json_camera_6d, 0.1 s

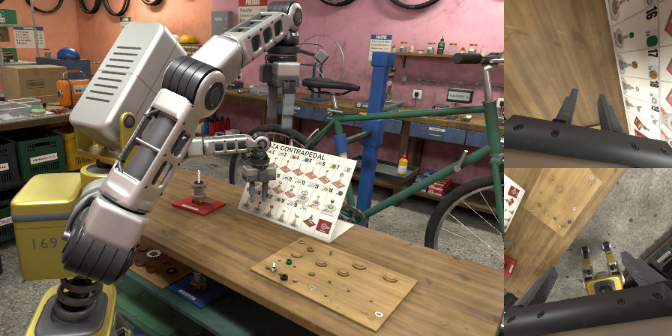R 59 -111 890, -3 95 31, 21 31 -93, 110. L 21 109 1443, -4 95 30, 93 -7 35, 34. Base. Camera 661, 3 -95 -31
{"right": {"position": [0.059, -0.111, 0.890], "rotation": [0.977, -0.036, 0.211, 0.212, 0.306, -0.928], "gripper": 0.110}, "left": {"position": [0.021, 0.109, 1.443], "rotation": [-0.352, -0.296, 0.888, 0.935, -0.070, 0.348], "gripper": 0.034}, "base": [0.000, 0.000, 0.000]}

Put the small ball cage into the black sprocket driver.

{"right": {"position": [0.059, -0.111, 0.890], "rotation": [0.977, -0.036, 0.211, 0.212, 0.306, -0.928], "gripper": 0.110}, "left": {"position": [0.059, 0.131, 1.418], "rotation": [-0.341, -0.296, 0.892, 0.939, -0.072, 0.335], "gripper": 0.034}, "base": [0.000, 0.000, 0.000]}
